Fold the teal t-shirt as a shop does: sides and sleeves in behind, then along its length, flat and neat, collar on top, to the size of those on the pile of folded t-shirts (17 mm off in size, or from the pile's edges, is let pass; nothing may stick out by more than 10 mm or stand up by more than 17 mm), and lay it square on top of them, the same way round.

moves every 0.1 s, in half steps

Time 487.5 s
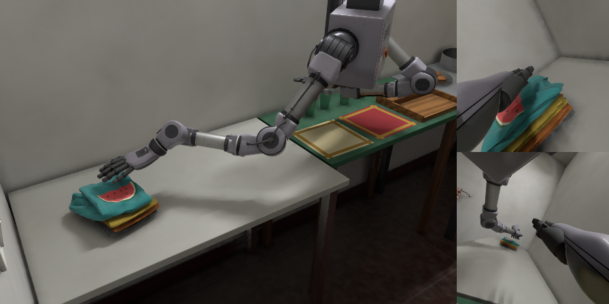C530 R582678653443565450437426476029t555604574i530643597m505654602r480644598l456622585e693659652 L416699540469595493585531543029t556396574i530356596m505346602r480355598l456380588e534669550

L481532513492490507500
L481528513494492506500t501501500
L485526511494494504500
L490518505t500500501
L494514502498498502500
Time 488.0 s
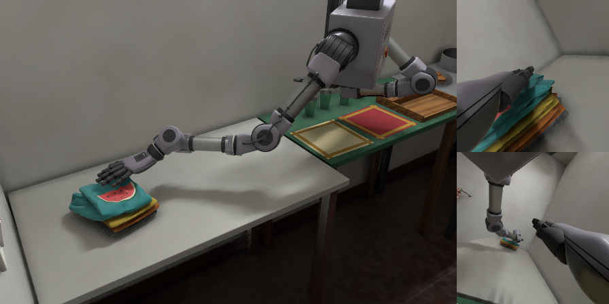C530 R582678653443565449437426476029t555604574i530643597m505654602r480644598l456622585e693659652 L412705543466593488581535546030t556396574i530357597m505346602r480355598l456380588e530670560

L498514500
L500516500
L500516500
L498516500
L498516500
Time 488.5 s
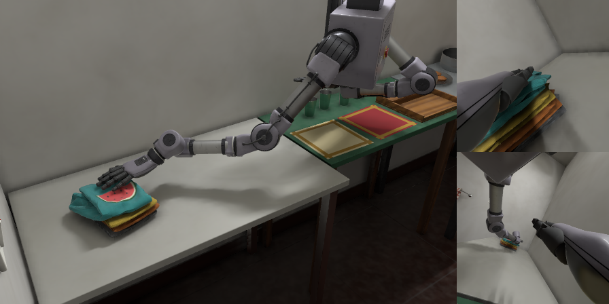C530 R582678653443565449437426476029t555604574i530643597m505654602r480644598l456622585e693659652 L412709543466593487581536546030t555396575i530357597m505346602r480355598l456380588e530670561

L498514500
L500512500
L500510500
L500510500
L500508500
